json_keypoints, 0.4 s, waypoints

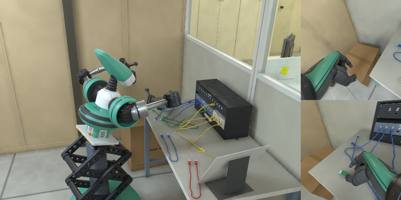R 540 114 807, 11 61 -78, 99 -13 3, 14, tips 16 26 124, 15 67 125, 7 44 75, -10 41 66, -21 39 59. L 490 345 962, 14 -17 -98, -76 -65 0, 14, tips 15 -27 124, 15 -68 126, 6 -43 74, -10 -40 66, -21 -39 59. Base. Camera -634 -1528 1776, 52 75 -41, 82 -57 0
{"right": {"points": [527.3, 40.1, 900.6, 523.1, 116.1, 806.3, 556.9, 111.6, 807.4], "thumb": [15.5, 26.2, 124.3], "index": [15.1, 66.8, 125.4], "middle": [6.5, 43.8, 74.7], "ring": [-9.8, 40.7, 66.3], "little": [-21.5, 39.5, 59.1]}, "left": {"points": [473.0, 365.4, 1078.7, 477.0, 334.2, 961.7, 502.8, 356.0, 961.6], "thumb": [15.1, -26.6, 124.0], "index": [15.1, -67.6, 125.6], "middle": [6.5, -43.1, 74.3], "ring": [-10.1, -39.9, 65.8], "little": [-21.5, -38.5, 59.4]}, "base": [0.0, 0.0, 0.000]}

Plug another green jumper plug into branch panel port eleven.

{"right": {"points": [531.7, 57.6, 870.4, 532.2, 134.6, 777.5, 557.0, 131.6, 778.5], "thumb": [15.4, 32.5, 124.3], "index": [16.2, 59.5, 125.5], "middle": [6.5, 43.8, 74.8], "ring": [-9.8, 40.7, 66.4], "little": [-21.3, 39.5, 58.7]}, "left": {"points": [473.0, 365.5, 1078.6, 477.3, 334.2, 961.6, 502.7, 355.7, 961.6], "thumb": [15.2, -26.4, 124.1], "index": [14.9, -67.7, 125.4], "middle": [6.4, -43.2, 74.5], "ring": [-10.1, -39.9, 65.5], "little": [-21.2, -38.5, 59.4]}, "base": [0.0, -0.1, 0.000]}
